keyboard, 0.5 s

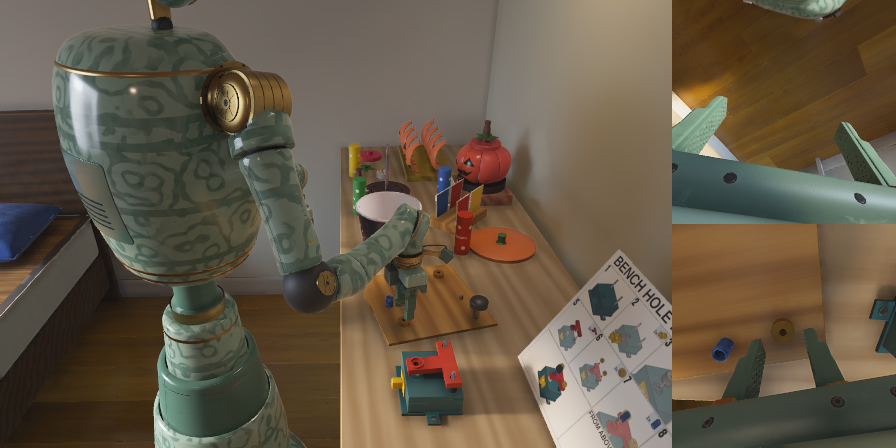R 133 714 919, 0 100 0, 27 0 -96, 40. L -135 742 1253, 0 100 0, -72 0 69, 110. Base. Camera 773, -1 48 88, 100 3 0

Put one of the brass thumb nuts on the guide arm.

R> f5 w1
